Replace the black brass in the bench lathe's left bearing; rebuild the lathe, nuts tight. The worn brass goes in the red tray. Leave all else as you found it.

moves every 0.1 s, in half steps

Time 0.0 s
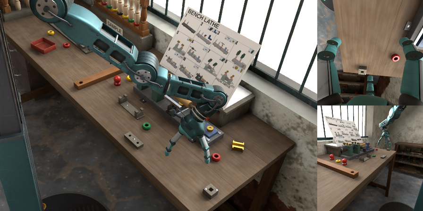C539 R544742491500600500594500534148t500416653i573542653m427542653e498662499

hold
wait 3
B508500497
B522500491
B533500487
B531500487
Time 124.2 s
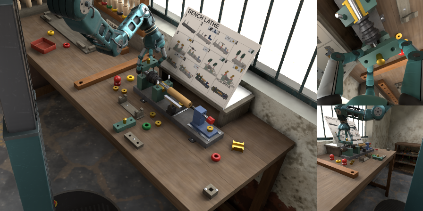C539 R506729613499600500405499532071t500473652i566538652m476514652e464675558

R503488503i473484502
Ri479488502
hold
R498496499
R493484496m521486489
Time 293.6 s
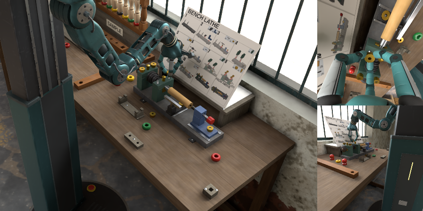C539 R526728594500600500415500447020t500481651i515509652m484509651e470692537

R500510500
R500510500
R500510500
R498510501
hold
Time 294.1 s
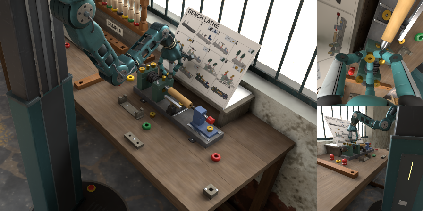C539 R526731594500600500415500447020t500481651i515509652m484509651e470692536

Rt500519490i475486483m524486485
R500504500499500502500t500522488i472484480m526484482
Rt500524486i470483477m529483479
hold
R498502501t500515493i481489488m519489489
Rt500502499i496498499m503498499
R498500501t500499500i501500500m499500500
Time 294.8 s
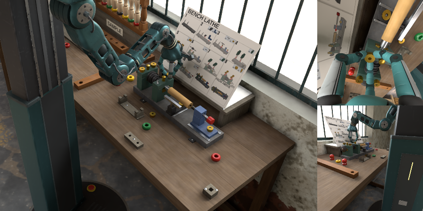C539 R526731594500600500415500448020t500481651i515509652m484509651e470692537

Rt500499500i501501500m499501500
R507500496t500499500i501501500m499501500
R527498486t500498500i502501500m498501500
R542498486t500496500i503502500m497502500
R543500506t500498500m502499498
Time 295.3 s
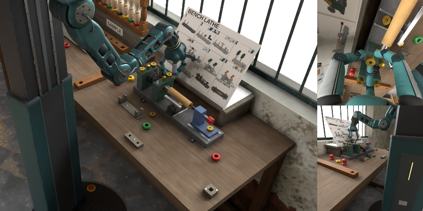C539 R530730593499600500415499447035t500477652i518511652m471517654e472691537

R529502529499500498500m509495497
R493502550m513493496
R462500548m511494496
R449498517t500499500i502501500m502499499
R449500483m498501501
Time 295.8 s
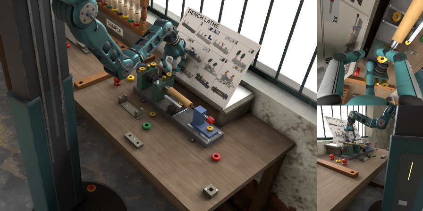C539 R530730601502600500415501447032t500476652i524514653m481511650e473689542

R453502453
R475498449t500499500
R523496464i495497498
R554502487i499499500
R558506513
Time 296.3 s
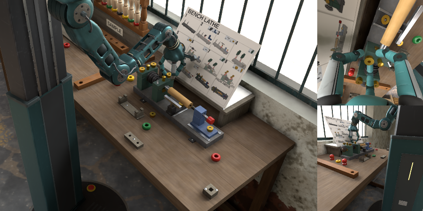C539 R529730592500600500415500447038t500474652i522513652m473515653e472691536

R535504536m505497499
R493502548m511494497
R457498545m508496498
R444496516t500499501m502499500
R449500483m499500500
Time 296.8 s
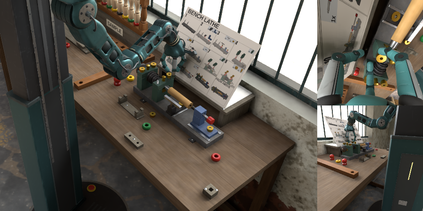C539 R529730599501600499415500447041t500474652i531518655m479512652e473689541

R456504456m498501501
R489498453i490494497
R531498464i495497498
R556502486i499499499
R554504514
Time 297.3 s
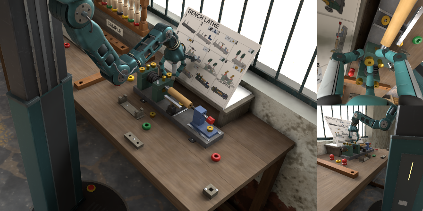C539 R531730592499600500415499447042t500473653i521512652m468518655e472691536

R531500537m506496498
R491500550i501501501m512493497
R457500545m509495497
R446498515m502499499
R449500483m499500500
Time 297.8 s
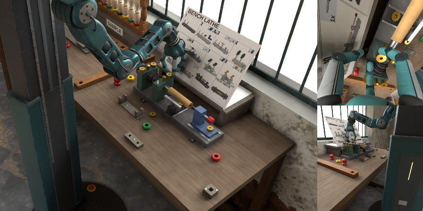C539 R529730599501600499415500447041t500473653i531518655m479512652e473689541

R457504458i493496498
R491498453i489494497
R531500464i495497498
R556502486i499499499
R553502512i501501500
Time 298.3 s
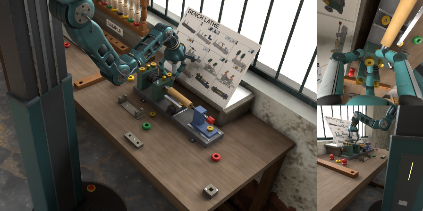C539 R531730592499600500415499447042t500473653i521512652m468518654e472691536

R531500535
R491502550m512493497
R457500547m509495498
R447498517m502499500
R449500483
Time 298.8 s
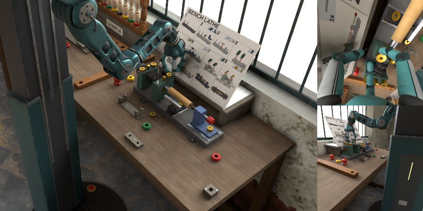C539 R528731599501600499415500447042t500473653i532518654m479512652e473689541

R459502458i492496498
R491498453i489494497
R531500464
R558504486i499499500
R554504514
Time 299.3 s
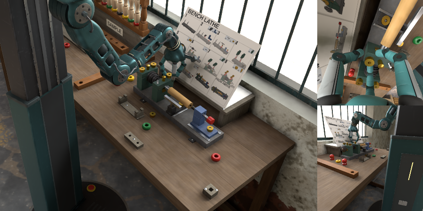C539 R529731592499600500415499447040t500473653i521512652m471517654e472691536

R531500535i502501501
R491500550m512493497
R457498545m508495497
R447498517m502499499
R449502483i498499499
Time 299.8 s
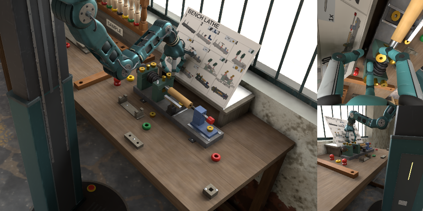C539 R528731599501600499415500447042t500473653i532518655m479512652e473689541

R459502458i492495498
R493498452i489493497m499501501
R534500465i495497499
R558504486i499499499
R553502512i501501500
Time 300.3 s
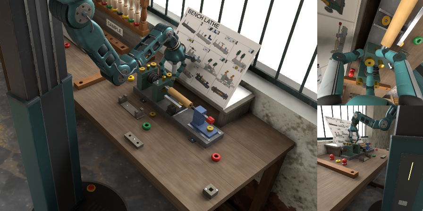C539 R531731592499600500415499447043t500473653i522512652m468519655e472691536

R532500531m507496498
R496500537m513493496
R472500533m511494496
R476500519m503498499
R490498507m499501501
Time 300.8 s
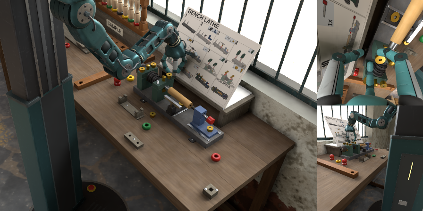C539 R530731599500600499415500447036t500473653i524514653m479512651e474688541

hold
hold
R471500500i497498499
R451500495
R457502475i494497498
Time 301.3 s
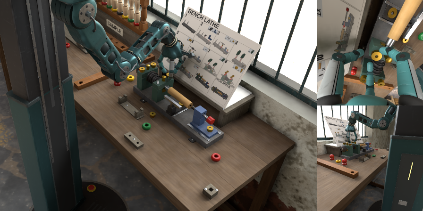C539 R525731598500600499415500447041t500473653i530517654m478513652e471690540

R486500456i489494497
R526500459i492495498
R554502478i499499500
R554502506i502501501
R537500529
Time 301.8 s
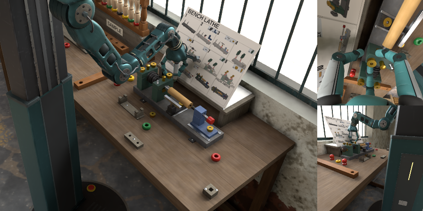C539 R532731593499600500415499447043t500473653i522512652m467519655e473690537

R503502547m512493497
R467502553m513493496
R449500527m504498499
R448498494m500500501
R454502463i495497498m498501501
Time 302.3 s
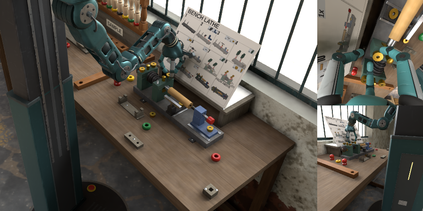C539 R526731598500600499415500447042t500473653i531518655m478513652e471690540

R480500452i489494497
R522500460
R553502481i498499500
R557502505
R541500526
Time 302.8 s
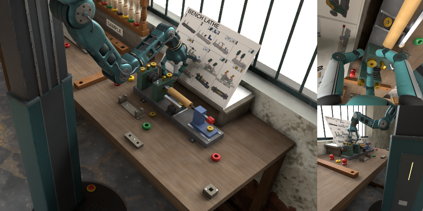C539 R532731594499600500415499447044t500473653i522513653m467519655e473690537

R502500545i501500500m512493497
R465500552m512493497
R448498529m504498499
R450500493m499500500
R455504465
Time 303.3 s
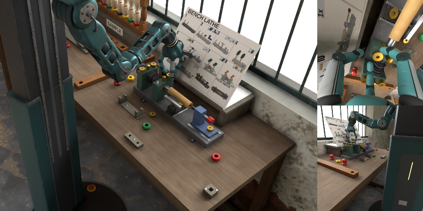C539 R526731598500600499415500447042t500473653i531518654m478513652e471690540

R480500452i489494497
R522498459i492495497
R554500478i498499499
R557502505t500501499i501500500
R539502528i502501501m505497499
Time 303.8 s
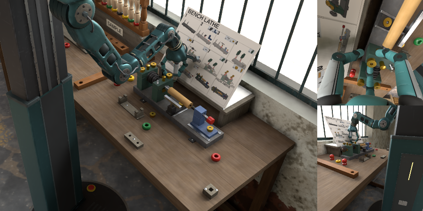C539 R532731593499600500415499447044t500474653i522513652m467519655e473690537

R503502547m512493497
R465500553m513493497
R447498527m504498499
R450498493m500500501
R454502463i493496498m498501500
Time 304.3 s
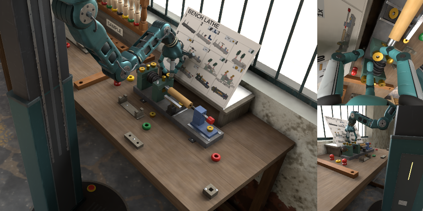C539 R526731598500600500415500447041t500474652i531518654m478512653e471690540

R482500451i489493497m498501500
R524500460
R554502478i498499499
R555502505t500501500i501500500
R539500528m505497499
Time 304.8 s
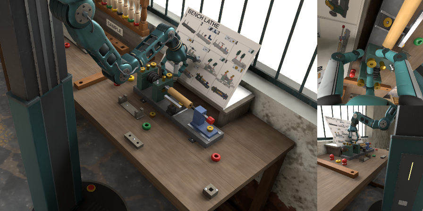C539 R532731593499600500415499447044t500474652i522513652m467519655e473690537

R503500547m513493497
R465500552m513493497
R447500527m504498499
R448500494m500500501
R455504465m498501501
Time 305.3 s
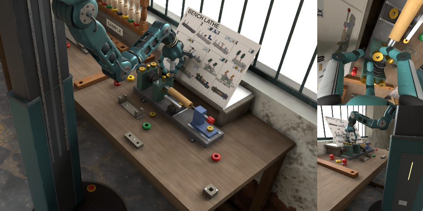C539 R526732598500600499415500447041t500474652i531518654m479512652e471690540

R480500452i489494498
R522498459i492495498
R554502478i498499500
R557504505
R541500528
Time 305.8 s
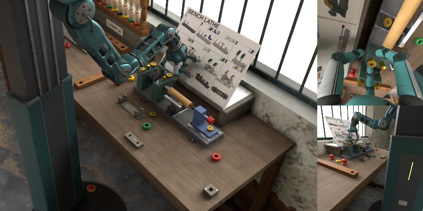C539 R532731593499600500415499447043t500474652i522512652m467519655e473691537

R503500547i501501500m512493496
R465500552m513493496
R447498527m504498499
R450498493m500500501
R455502465m498501501
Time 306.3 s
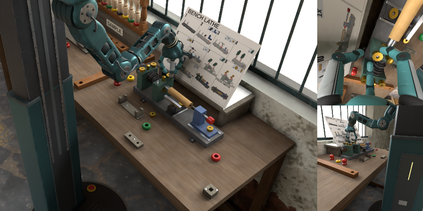C539 R527732599500600499415500447042t500474652i532518654m479512652e471690540

R482500451i489494497
R523500458
R554502478i498499500
R556502507
R541500528i501501501
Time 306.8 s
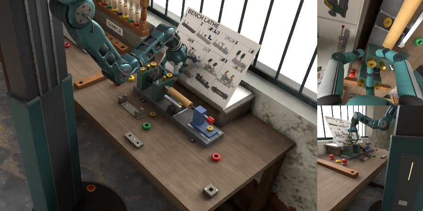C539 R532731593499600500415499447044t500474652i522513652m467519655e473691537

R508500537m512493497
R477500536m513492496
R474500524m505497498
R486498510m501500500
Rm498501501
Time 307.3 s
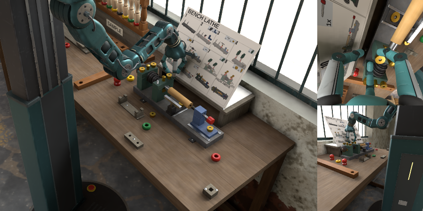C539 R530731599500600499415500447036t500474652i524514653m479512651e474688541

Ri498499499
R490500501
R471500500
R453500497i497498498
R457500475
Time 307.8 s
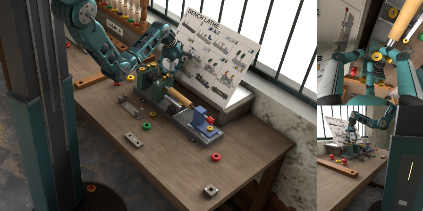C539 R526732598500600499415500447041t500474652i530517654m478513652e471690540

R486498456i489494497
R526500459i492495498
R554502478i499499500
R554502506
R539500528i503501501
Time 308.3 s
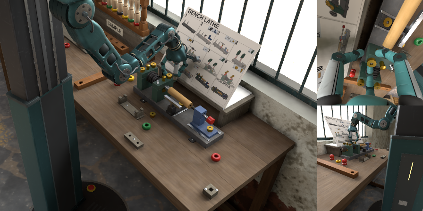C539 R531731593499600500415499447043t500474652i521512652m467519655e473690537

R503502547m512493497
R467502553m513492496
R449500527m504497499
R448498494m500500501
R454504463i495497499m498501501
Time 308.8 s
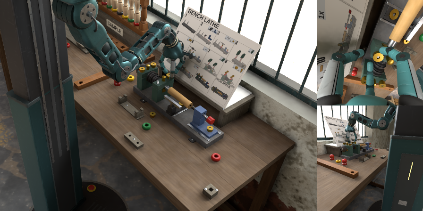C539 R528732599501600499415500447041t500474652i531518654m479512652e471690540

R476500451i490494497
R520498459
R552500479i498499499
R557502505i501500501
R541502528i501501501
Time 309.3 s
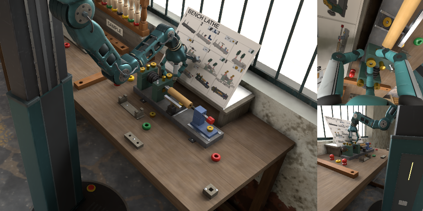C539 R532732593499600500415499447044t500474652i522513652m466519655e473691537

R503502549m512493497
R465500553m513493496
R450498529m505497499
R450498493m500500501
R454502461i495497498m498501501
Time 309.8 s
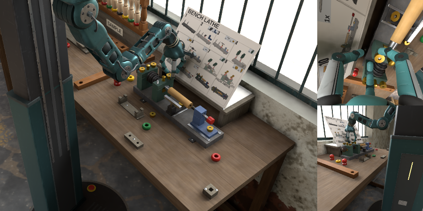C539 R528732598501600500416500446039t500474652i528516654m479512653e472690540

R466502447
R511498457i494496498
R548500478i499499500
R558504506
R546502529
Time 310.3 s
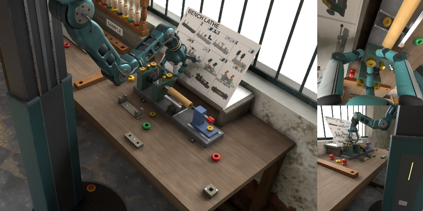C539 R532732593499600500415499447044t500474652i522513653m467519655e473691537

R515500539m511494497
R483500534m513492496
R472498512m505497498
R478498488m501500500
R481500478500494500500
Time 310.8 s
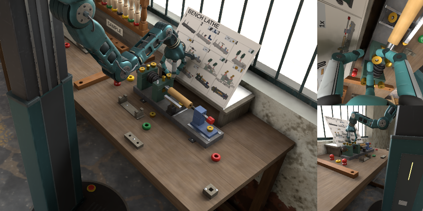C539 R529732596500600500415500447035t500474652i523513653m479512652e473690539

R480502481500490500500m498501501
R485500485500488500500
R489500491500488500500
R495498495500492500500
hold
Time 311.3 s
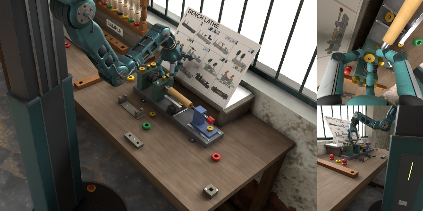C539 R526732594500600500420500439036t500474652i523513653m477513653e470692535

hold
hold
Rt500505500i495497500m505497500
hold
Rt500505500i495497500
Rt500505500i495497500m505497500
